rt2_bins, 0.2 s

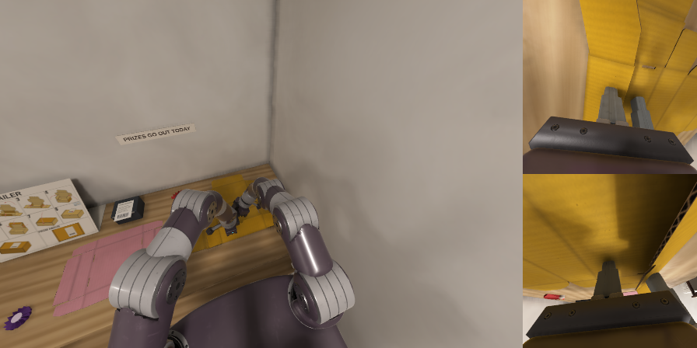R 538 -55 20, 2 57 -82, -100 -2 -3, 0. L 465 -30 39, 22 0 -98, 98 1 22, 0. Base. Camera 10 -28 860, 67 -25 -70, -35 -94 0

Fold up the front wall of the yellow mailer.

0 129 128 129 128 128 128 254 111 132 151 129 142 130 254 128 128 128
